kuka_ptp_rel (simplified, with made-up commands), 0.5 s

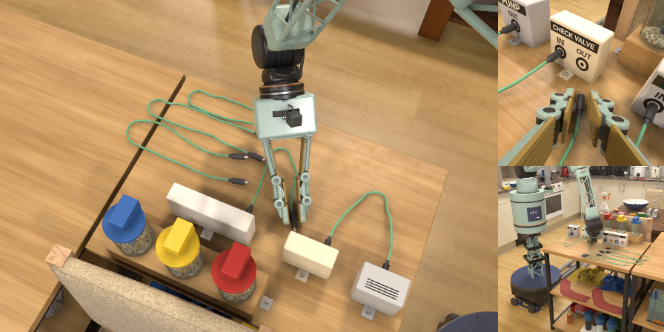R joints -6 72 87 31 69 13, 645 226 778, -66 42 -62, 53 85 1, 21. Torso joints 229. Base. Camera 381 519 1795, 36 -25 -90, -63 -78 -3

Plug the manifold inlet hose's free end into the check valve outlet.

GRIP(0.0)
